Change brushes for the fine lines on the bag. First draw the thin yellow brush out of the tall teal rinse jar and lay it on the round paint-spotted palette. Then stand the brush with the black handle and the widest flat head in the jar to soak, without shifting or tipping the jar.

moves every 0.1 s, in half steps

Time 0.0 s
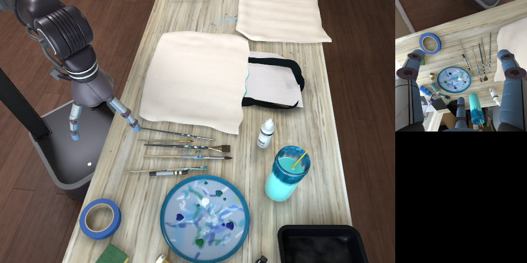C556 R441633356500600500579500561142t500418647i571541647m429541647e423572374

hold
R512500499500500498500t500506500i495497500m505497500
R532500499497502494500t500512500i490494500m510494500
R558500499497504490500t500511500i490494500m510494500
R582498499495506486500t500509499i491495499m509495499
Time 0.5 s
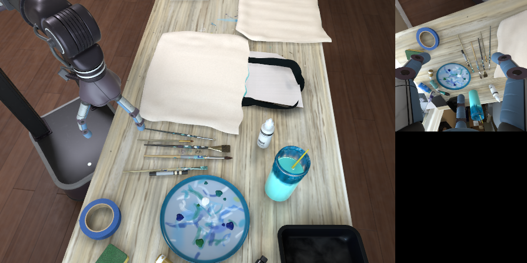C556 R448633356504600499580498560124t500430647i561535647m439535647e426572374

R600498497495508484500t500506500i491495500m509495500
R614496496494508480500t500505500i490495500m510495500
R624494495494508478500t500506500i490494500m510494500
R626492495492508479500t500507500i490494500m510494500
R626490495492508479500t500508500i490494500m510494500
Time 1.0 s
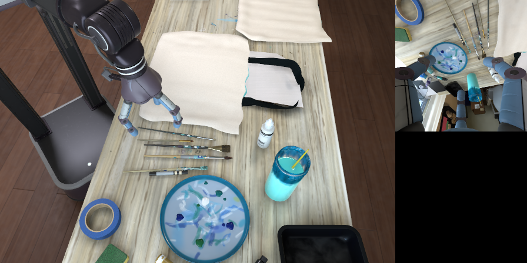C556 R474632354518598493583489555096t500440647i547527647m453527647e442572375

R626490495492510479500t500508500i490494500m510494500
R626488495494510476500t500508500i490494500m510494500
R626486493494510476500t500508500i490494500m510494500
R624484493492508477500t500509500i489494500m511494500
R624482493492508477500t500510500i489494500m511494500
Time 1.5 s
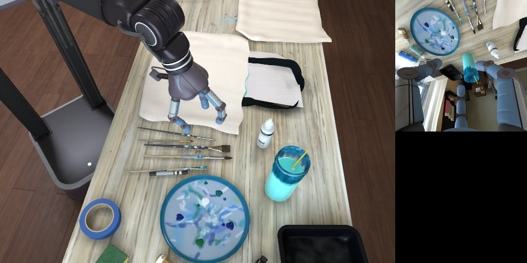C556 R503629353533593486583478550065t500452647i532518647m468518647e460572376

R624480493492508477500t500512500i489494500m511494500
R626480491492510477500t500512500i489494500m511494500
R624478491492510479500t500512500i489493500m511493500
R624476491492510479500t500513500i489494500m511494500
R624474491492508477500t500513500i495497500m505497500
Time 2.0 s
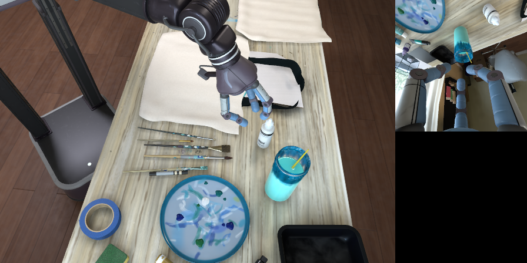C556 R532624351547585477582467546028t500471647i516510647m484509647e479572377

R624472489492508477500t500513499i496498499m504498499
R616472492494508478500t500505500i497498499m503498499
R602474491494508480500t500508496i486492493m514492493
R580478495495506484500t500502500i499499500m501499500
R558482495495504488500t500504499i496497498m504497498
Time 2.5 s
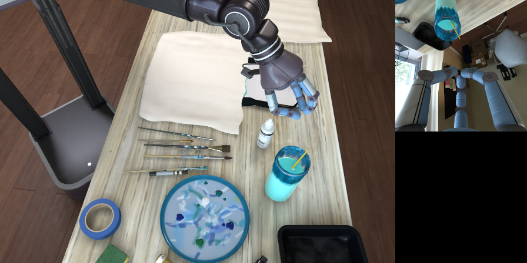C556 R555619349558576470579457543009t500483645i509505644m491505644e496572378

R534488497497502492500t500514494i486492490m514492490
R516494499t500500501i504502502m496502502
Rt500500501i500501500m500501500
Rt500495503i507506504m493506504
Rt500498502
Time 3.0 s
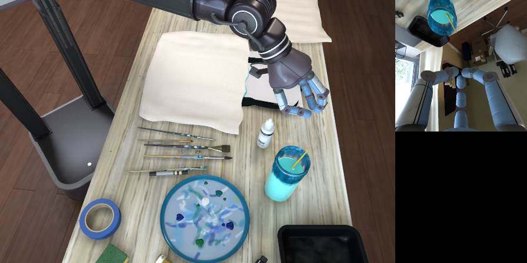C556 R558618348559574469578455543009t500485646i510506645m490506645e500572379

Rt500497501i503501502m497501502
Rt500491501i496497501m504497501
Rt500491500
hold
hold
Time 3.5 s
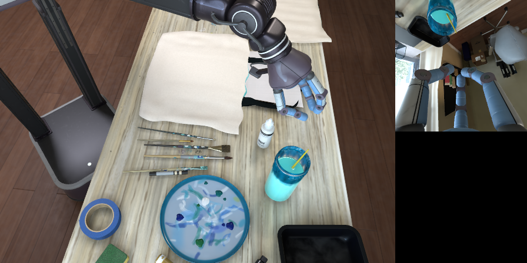C556 R558618348559574469578455543012t500475647i508504647m492504647e500572379

Ri499500500m501500500
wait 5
R500510500e500510500
R500524500e500526500
R500544500e502540500
R500558500e504550498
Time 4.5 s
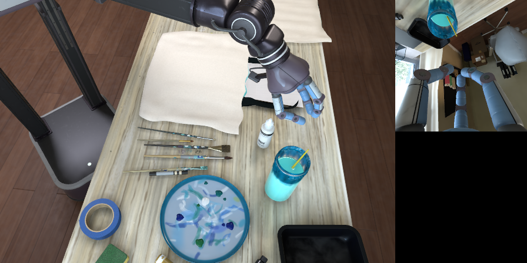C556 R558622348559575469579455543012t500475647i508504647m492504647e500575379

R500566498e506554497
R500564498e504554498
R500564498e504554498
R500562500e502554500
R500560500e500554500
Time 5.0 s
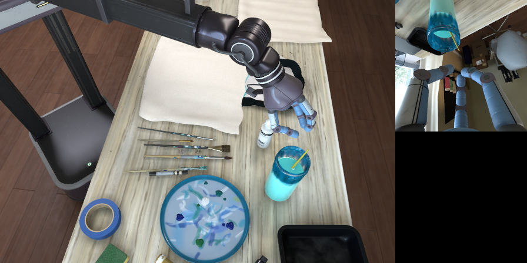C556 R558636348558576470579456543012t500475647i508504647m492504647e500588378

R500556500e498554502
R500546500e494552505
Re494534505
hold
hold
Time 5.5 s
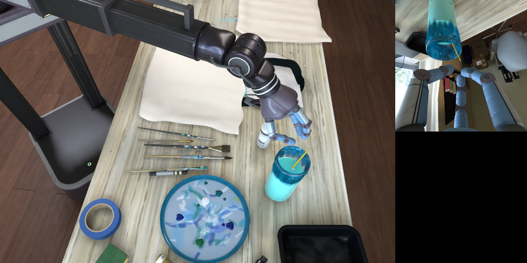C556 R558643348559574469578455543012t500475647i508504647m492504647e500597379

hold
hold
hold
R518508494506498501500
R535516489513496507500
R547530484521494514500
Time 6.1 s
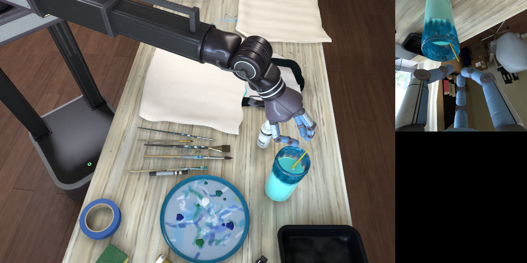C556 R562644347558577474579455542012t500475647i508504647m492504647e503597376

R547538482526494524500
R535542483527496530500
R523540486523496534500
R511534491517498533500
R506526495513498529500
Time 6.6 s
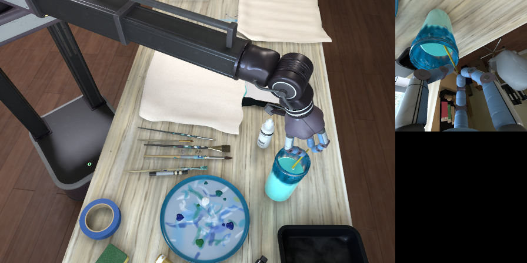C556 R567653345539592490587467538012t500475647i508504647m492504647e520597363

R502518498508498521500
R500512498505500516500
R498506498503500510500
R494504499
R490502497
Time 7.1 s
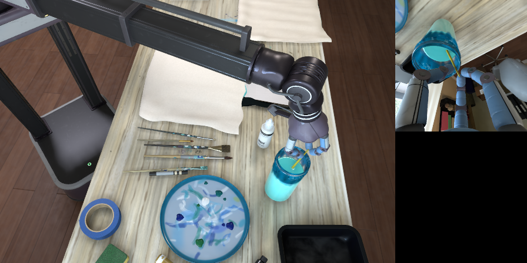C556 R567656344530595493589474537012t500475647i508504647m492504647e527597361

R485500493
R483498493
R481498494500498500500
R483500493492492503500
R486500495486484505500i499498499
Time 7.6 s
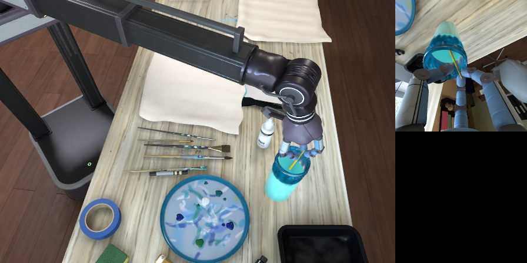C556 R563655343529595492589476540012t500475647i507505647m493504647e523597360

R488500499479476508500
R488500501475472510500i499499500
R486500499473470514500
R488500499473470516500
R488500499476470520500
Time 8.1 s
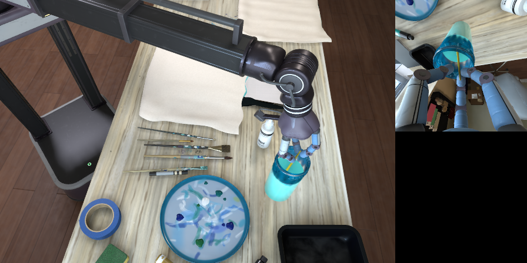C556 R560656342523595480579494561012t500475647i507504647m493504647e523597366

R488500501478470522500
R490498501480468524500
R492498503484468525500
R494498501486470527500
R494500501488470529500
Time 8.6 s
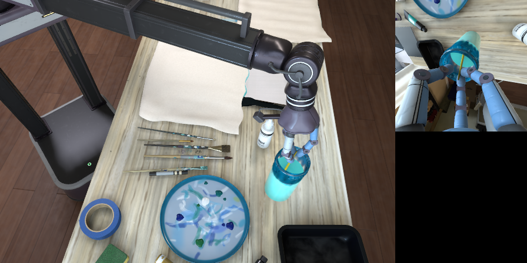C556 R558655342511595471560517578012t500475647i507504647m493504647e528597371

R496500500490470529500
R496500502494470529500
R498500502496476526500
R500498500500482520500
R502498500499488512500
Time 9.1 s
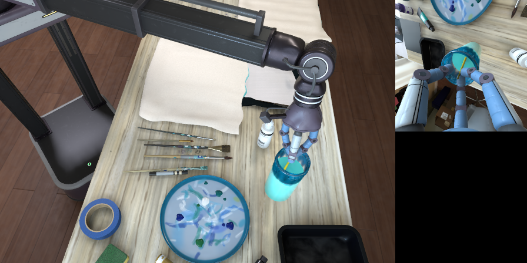C556 R557655343498595468540530587012t500475647i507504647m493504647e535597373

hold
hold
hold
Rt500503500i497498500m503498500
Rt500505500m504498500
Rt500505500
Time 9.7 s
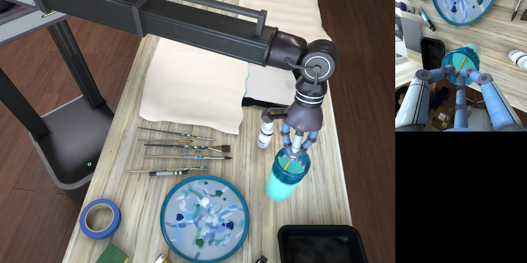C556 R557655343498595468538530587006t500479647i505502647m495503647e536597373

Rt500505500
Rt500505500m501499499
Rt500505500
Rt500505500i499500499
Rt500505500
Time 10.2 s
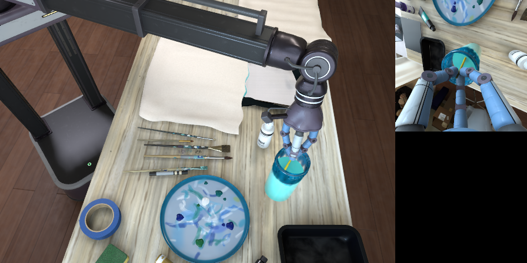C556 R557655343498595468538530587002t500486647i506502648m494503647e536597373

Rt500505500i498500499
Rt500502499i496498498m503498498
Rt500504497i491495495m508495495
Rt500507495i488493492m512493492
Rt500508496i488494493
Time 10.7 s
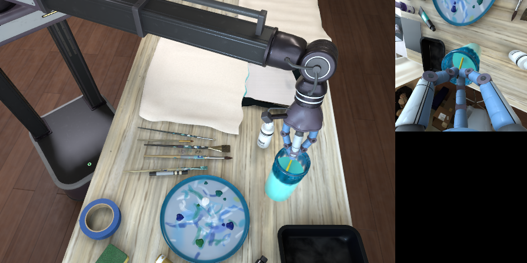C556 R557655343498595468538530587000t500487646i504500646m495502646e536597373

Ri488495493m512494493
Rt500505498i491497495m509496495
hold
hold
R500498500
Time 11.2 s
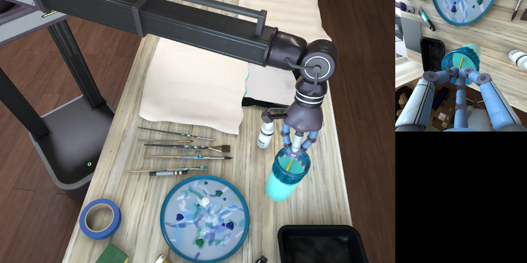C556 R557655343498595468538530587000t500488646i504500646m495503647e536597373

R500488500e500488498
R500472500t500504498m509495495e500472498
R498454500t500505497i490497494m510494494e500458502
R500506500i489497494m511494493e499484488
R500524500t500506497e500522498
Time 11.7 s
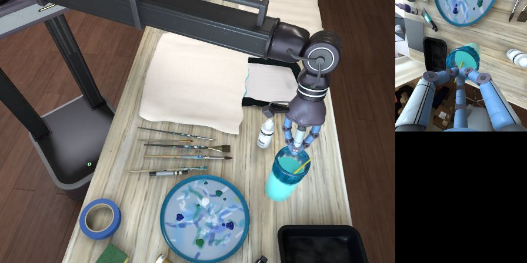C556 R557651343498595469538529588000t500488645i505499646m494502647e535591372

hold
hold
hold
Rt500504498i491498495m509495494
Rt500501499i495500497m505498497
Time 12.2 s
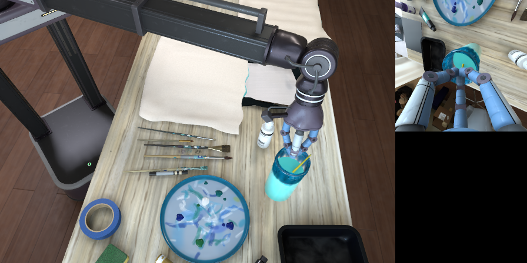C556 R557654343498595468538530587000t500488646i505499646m494502647e536596373

Rt500500501i500503500m501500500
Rt500502501m501500500
Ri500502500
R500498500494502499500t500504500m501499499
R500492502488504497500t500505500i499500500
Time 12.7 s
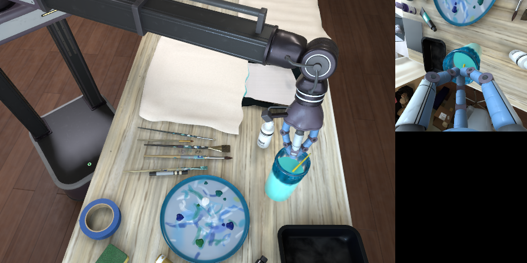C556 R557654342498594466539532587001t500490647i507502647m493503648e536596373

R502486504481510490500t500506500i498500500m502499499
R502480504478516482500t500503499i499500499
R504480504480520474500t500505497i494496496m507496496
R506482501485522469500
R508488501491522467500
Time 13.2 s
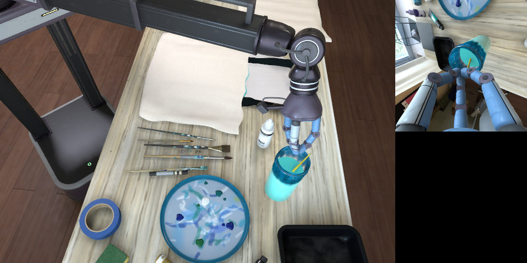C556 R558650343507588453555535576000t500492647i507503647m494503647e531596381

R508490499497522464500i494496497
R508492499501522464500
R508492499507522463500
R510494499511520465500
R512496499513520467500
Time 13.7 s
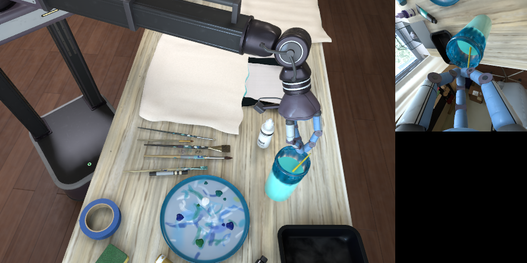C556 R561648343524585453574515565000t500492647i506503647m494503647e524596382

R512496497515520469500
R512498497519520468500i495496497
R512498497523520470500m506496497
R514500497526520472500
R516500497526520474500
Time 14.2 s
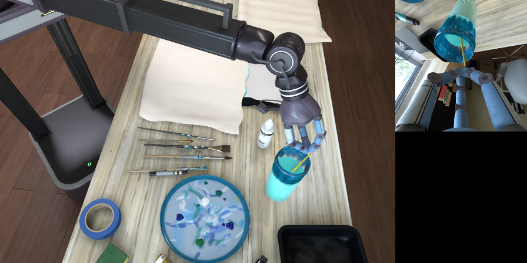C556 R564648342537585462584487552000t500492647i506503647m494503647e519596377

R516502497528520475500
R516502497530520477500
R516502495531520481500
R514502497529518485500t500504498
R512502497523514490500
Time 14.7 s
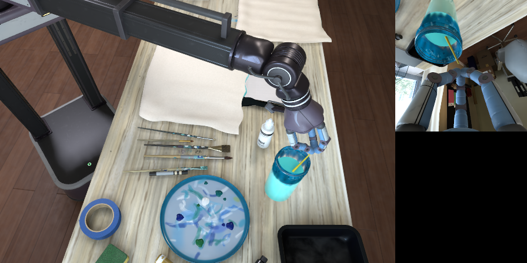C556 R568649342545586475587464533000t500492647i506503647m494503647e518596370

R508502499517510492500i495497497
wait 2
Rm505497497
hold
Rt500502499i498498498m503498498
Rt500497500i502501500m497502500
Rm498501500
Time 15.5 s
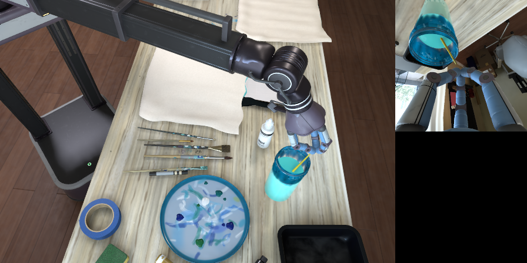C556 R569649342546586478587460528002t500490647i508503647m492504647e518596367

Rt500497499m499501499
Rt500497499i500501499
Rt500496500i499500500
Rt500496500m501500500
Rt500496499i499500500
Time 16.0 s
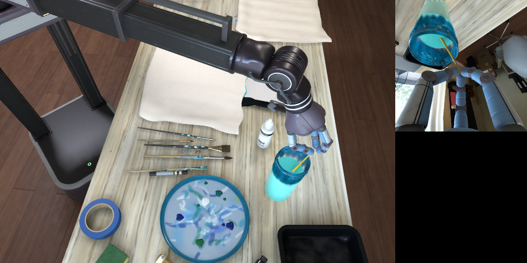C556 R569649342546586478587460528006t500485646i508504647m492504647e518596367

Rt500496500
Rt500496500
Rt500495501
Rt500495500
Rt500495500
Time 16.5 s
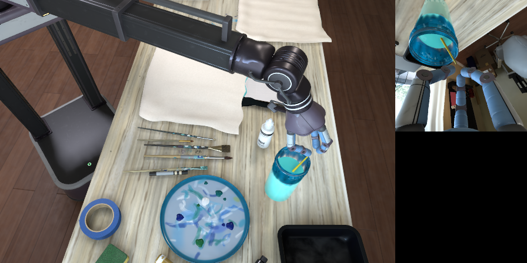C556 R569649342546586478587460528010t500478646i507504647m492504647e518596367

hold
hold
R500502500
R500506500
R500508500
hold
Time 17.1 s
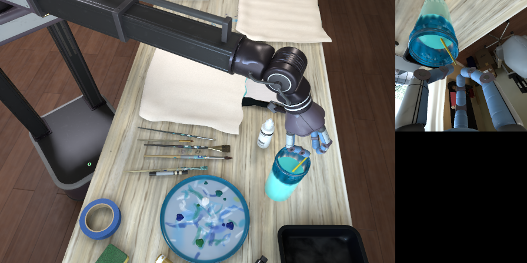C556 R569650342546586478587460528012t500475646i507504647m492504647e518597367

hold
hold
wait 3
R500506498508500503500
R500512498517502507500
R502520496523502512500
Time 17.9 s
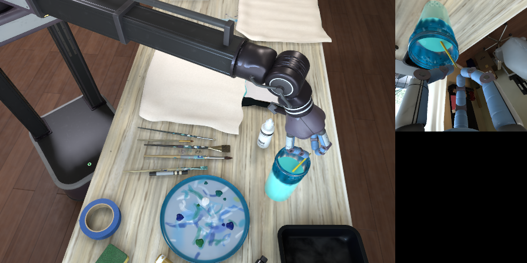C556 R569651342544588483588461525012t500475646i507504647m492504647e519597365

R502522498523504516500
R502520498522504518500
R500516498516504519500
R498512498511502515500
R498508498507500511500
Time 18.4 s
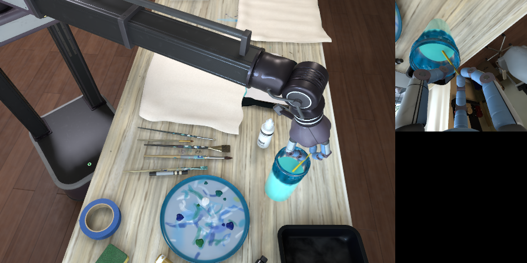C556 R568655342532594494593469518012t500475646i507504647m492504647e526597358

R496506498505500508500
R496502498
R492500497
R488500497
R484500495
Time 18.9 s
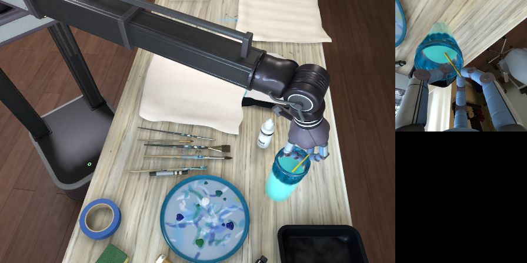C556 R567656341530595496594471518011t500475646i507504647m493504647e527597356

R480500498498500500500
R482500498492494501500
R482498500484488503500
R482500502477482508500i499495499
R480502504471478513500i498493498
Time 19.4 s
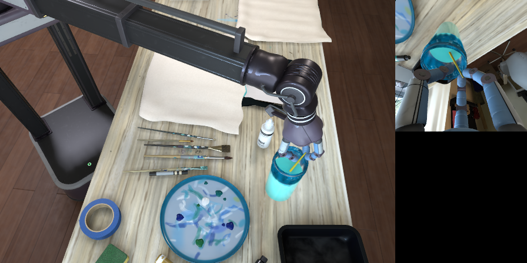C556 R563655341528595488593476528014t500475646i507508647m492506647e524597359

R480502504469476517500
R480502504472474521500i501495499m502498499
R482504502474476526500i501494499
R482504502478476528500
R484506501481476532500
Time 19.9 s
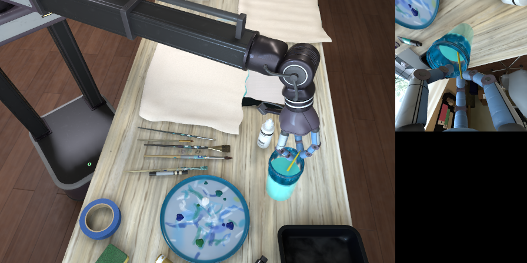C556 R559655343518594473588497548015t500475646i503510646m489505647e526597369

R486506501485476535500
R490508499489478537500i502495500m503500500
R494508497495478537500
R498502498497480530500
R496494502498484522500
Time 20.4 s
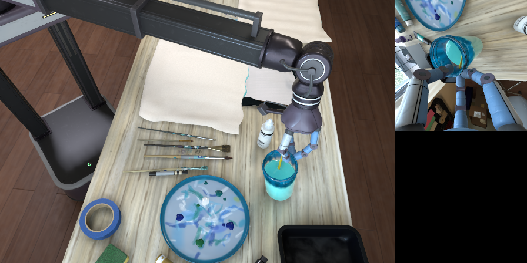C556 R556656342499595468576521562012t500475646i505506646m491504647e533597372

R498496502499492514500
R500500502
Rm501499500
Rm502499500
hold
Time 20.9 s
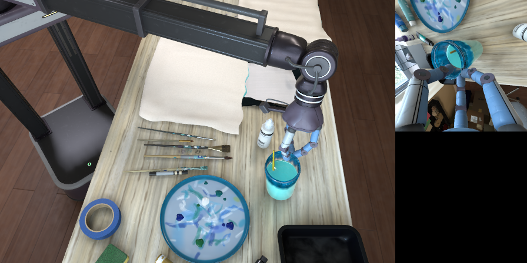C556 R556655343496595468573525563012t500475646i506505646m491505647e536597373

hold
hold
hold
hold
hold
